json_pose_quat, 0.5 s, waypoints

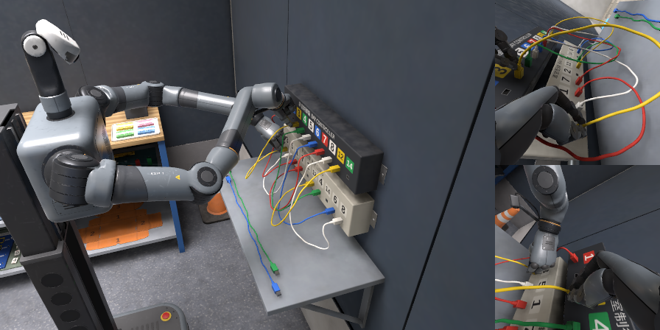R 722 117 289, 51 1 -86, 31 93 20, 0, tips 18 35 125, 24 48 124, 6 44 67, -13 42 60. L 722 211 123, 49 0 -87, -32 93 -19, 0, tips 17 -34 125, 24 -51 125, 6 -45 63, -14 -43 56. Base. Camera 274 -962 870, 21 81 -55, 96 -28 -4
{"right": {"position": [0.722, 0.117, 0.289], "rotation": [0.259, 0.181, 0.947, 0.054], "gripper": 0.000, "thumb": [0.018, 0.035, 0.125], "index": [0.024, 0.048, 0.124], "middle": [0.006, 0.044, 0.067], "ring": [-0.013, 0.042, 0.060]}, "left": {"position": [0.722, 0.211, 0.123], "rotation": [0.250, -0.184, 0.949, -0.051], "gripper": 0.000, "thumb": [0.017, -0.034, 0.125], "index": [0.024, -0.051, 0.125], "middle": [0.006, -0.045, 0.063], "ring": [-0.014, -0.043, 0.056]}, "base": [0.000, 0.000, 0.000]}

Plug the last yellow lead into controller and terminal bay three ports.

{"right": {"position": [0.717, 0.115, 0.281], "rotation": [0.259, 0.185, 0.947, 0.052], "gripper": 0.001, "thumb": [0.017, 0.048, 0.122], "index": [0.023, 0.044, 0.122], "middle": [0.006, 0.044, 0.069], "ring": [-0.013, 0.041, 0.061]}, "left": {"position": [0.717, 0.213, 0.121], "rotation": [0.256, -0.186, 0.947, -0.051], "thumb": [0.019, -0.052, 0.118], "index": [0.023, -0.038, 0.119], "ring": [-0.013, -0.043, 0.056]}, "base": [0.001, 0.000, -0.003]}
